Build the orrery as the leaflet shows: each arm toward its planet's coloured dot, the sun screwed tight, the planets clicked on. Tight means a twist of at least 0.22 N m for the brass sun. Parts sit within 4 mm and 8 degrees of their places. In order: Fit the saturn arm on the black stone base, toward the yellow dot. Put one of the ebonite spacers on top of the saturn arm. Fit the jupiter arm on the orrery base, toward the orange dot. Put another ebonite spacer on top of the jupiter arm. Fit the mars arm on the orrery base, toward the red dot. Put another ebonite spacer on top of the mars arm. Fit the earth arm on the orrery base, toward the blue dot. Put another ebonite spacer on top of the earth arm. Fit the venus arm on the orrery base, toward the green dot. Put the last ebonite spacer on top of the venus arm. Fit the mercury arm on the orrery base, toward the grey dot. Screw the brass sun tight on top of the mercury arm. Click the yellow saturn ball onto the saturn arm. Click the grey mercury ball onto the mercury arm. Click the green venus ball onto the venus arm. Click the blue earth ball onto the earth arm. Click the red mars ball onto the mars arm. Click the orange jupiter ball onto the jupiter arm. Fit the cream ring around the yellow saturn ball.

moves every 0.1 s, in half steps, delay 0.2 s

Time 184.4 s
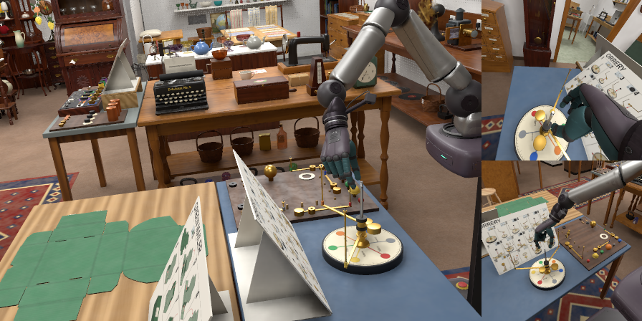C521 R558631538532594487461501408023t515520624i515573625m507543574r490540566l479539559e605542625

R392570560500454500500
R403574569500452502500
R419576580500452500500
R438576588498450500500
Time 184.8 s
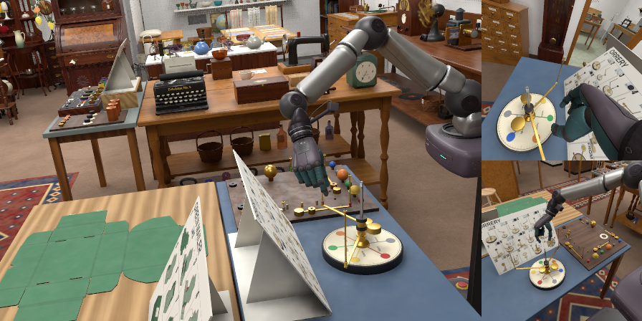C521 R538642548535594497488501401023t515520624i515573625m507543574r490540566l479539559e590560624

R461574599500450500500
R479574608500450502500
R500572614500452502500
R516572619500452500500
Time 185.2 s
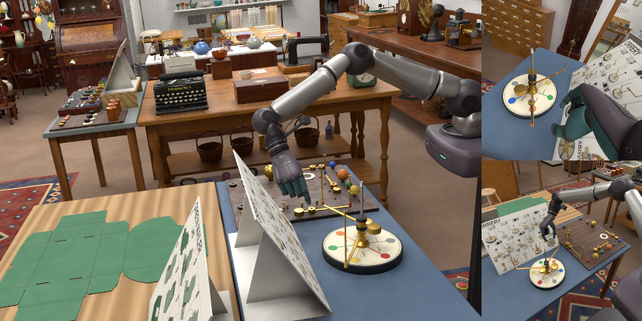C521 R532653562534594505512501401023t515520624i515573625m507543574r490540566l479539559e581576624

R528568622500452500500
R534566618500456500500
R531558594500464500500
R523550567500476500500
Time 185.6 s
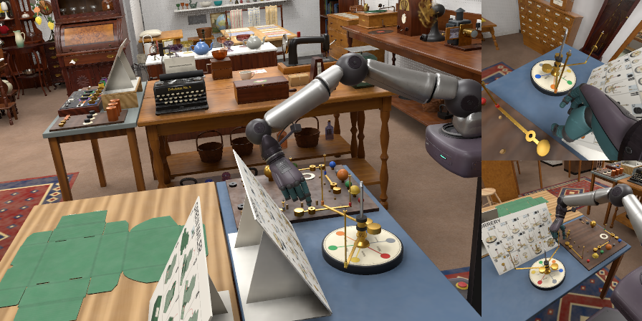C521 R534663580532594513537500407023t515520624i515573625m507543574r490540566l479539559e580582629

R515534537500486500500
hold
R504508506
hold
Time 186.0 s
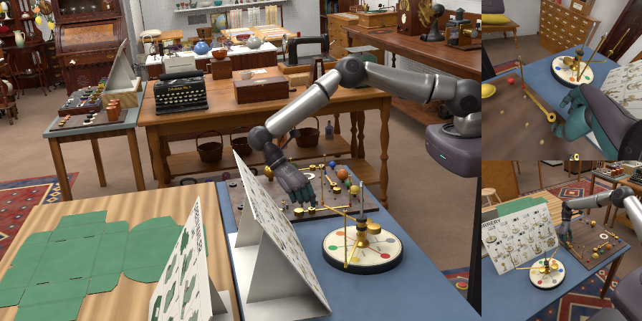C521 R537670589530594516547500412023t515520624i515573625m507543574r490540566l479539559e579585632

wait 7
R502500500
hold
hold
R506516502
R512532505
R517542507
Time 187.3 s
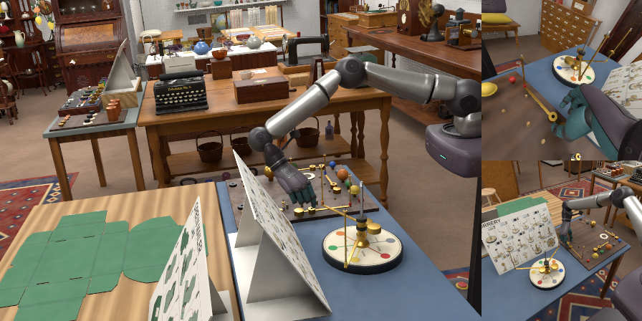C521 R537670589530594516547500412023t515520624i515573625m507543574r490540566l479539559e579585632

R515542509500500498500
R510530505
hold
hold
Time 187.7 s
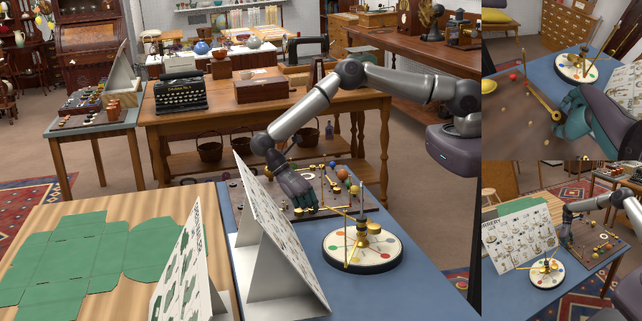C521 R539676590531594516547500412023t515520624i515573625m507543574r490540566l479539559e579587633

hold
hold
Rt500505500i500496500
hold
Rt500505500i500496500
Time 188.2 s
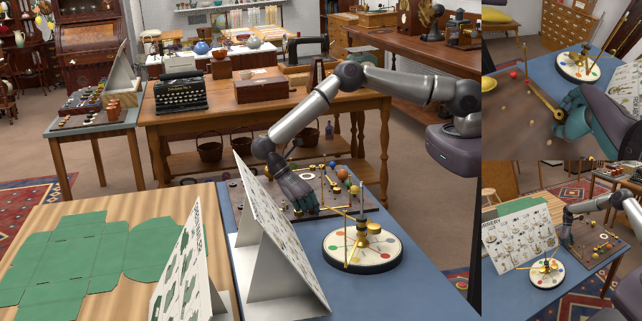C521 R539677590531594516547500412022t515521624i515572625m507543574r490540566l479539559e579588633

R502500502t500505500i500496500
Rt500504500i500496500
Rt500504500i500496500
Rt500504500i500496500
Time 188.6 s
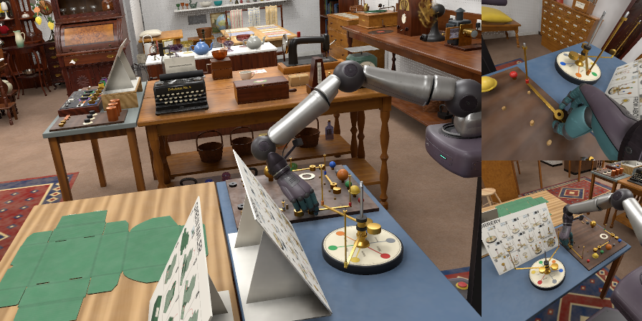C521 R539677590531594516547500412013t515528624i515567625m507543574r490540566l479539559e579588633

Rt500504500i500496500
Rt499500500i500496500
Ri500495500
Rt500505499i500497499
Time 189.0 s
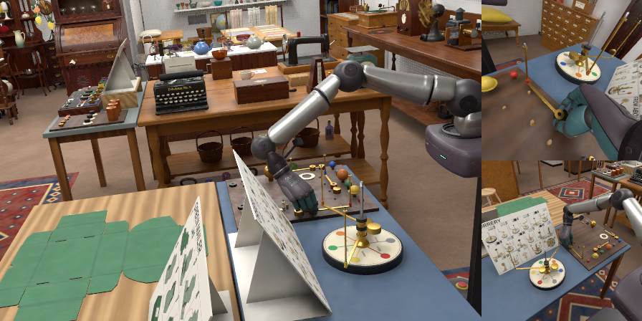C521 R539677590531594516547500412009t515529625i515563626m507543574r490540566l479539559e579588633

Rt501510497i501493497m500500498r500500498l500500499
R502498502t502514496i502491496m500500497r500500497l500500497
R504474500t501513496
R506442498500502500500t501511497i502490497m500500497r500500497
R514402493500506500500m500500497r500500497l501501498
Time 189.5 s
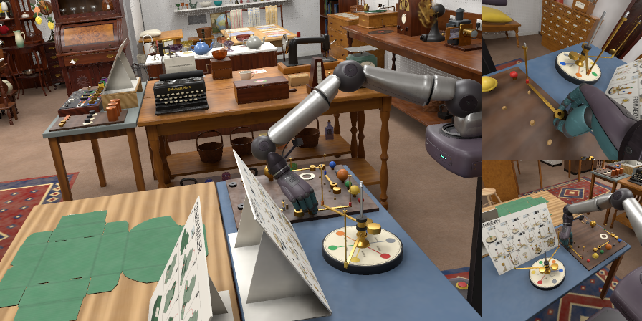C521 R539677590531594516547500412006t515532624i516562625m507543571r490540563l479539557e579587633

R521374487500512502500m500500497l501501498
R536362475498518500500m500500497r500500497l501501498
R548360469498524500500m500500497l500500498
R562366462500530500500m500500497r500501497l500500498
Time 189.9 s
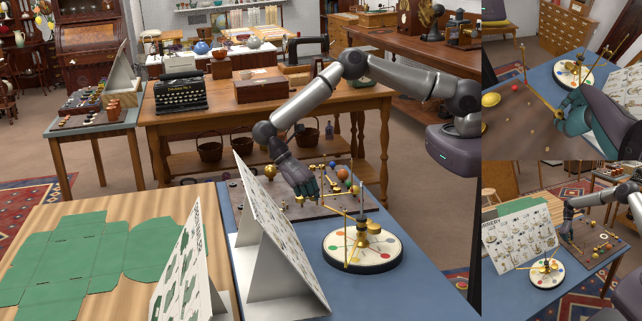C521 R542660588531594515542500409006t515532624i516562625m507543568r490540560l479540554e584575635

R567370457500534500500
R573374453500536500500m500501498l500501498
R575376449500538498500
R572380441500542498500m500501498r499501499
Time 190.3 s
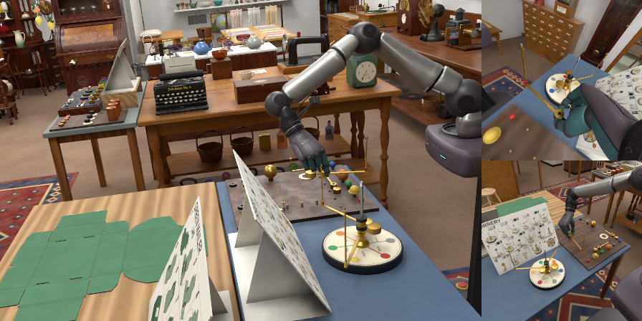C521 R551639581533594509526500404006t515532624i516562625m507544565r490541558l479541552e596556638

R567388431500546498500
R559406420500550500500
R546426411498552500500t502511497r500501499
R533450401498552500500
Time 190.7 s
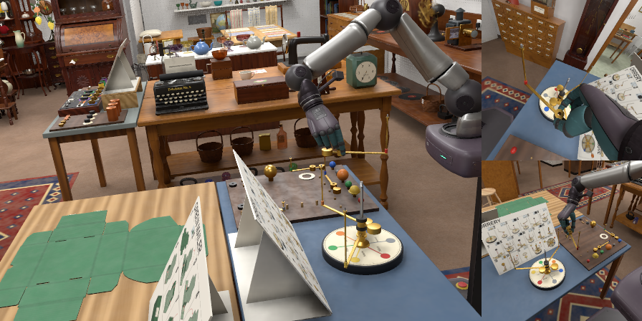C521 R562621571534594502503501400007t515532624i516562625m507545563r490542557l478541551e612540637

R521472396498552500500
R511492391500552500500
R502506388500552500500
R496520390500550500500
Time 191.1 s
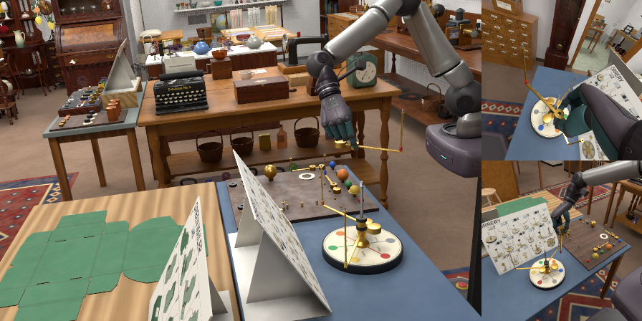C521 R566615555533594492475500403007t515532624i516563625m507545563r490542556l478541551e620533631

R493530398498546502500
R495542426498534502500
R497548458
R501538484
